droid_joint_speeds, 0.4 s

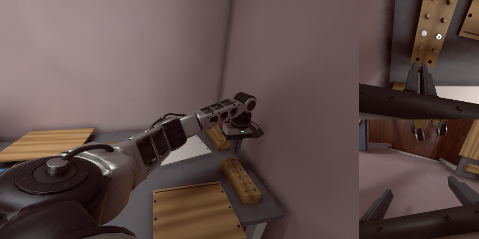R joints 168 25 -126 75 -27 115 -138, 311 -169 1297, 0 0 -100, 0 100 0, 110. L joints 69 35 -51 56 61 -101 74, 572 339 852, 0 0 -100, -88 48 0, 6. Torso joints 343. Base. Head 53 27. Camera 95 73 1246, 54 71 -45, 80 -60 0

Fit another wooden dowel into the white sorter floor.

[0.00, 0.00, 0.00, -0.01, 0.00, 0.01, 0.00, 0.00, -0.06, 0.56, 0.03, 0.38, 0.27, -0.10, -0.55, 1.00, -0.003, 0.000, 0.000, 0.000, 0.00, 0.00]
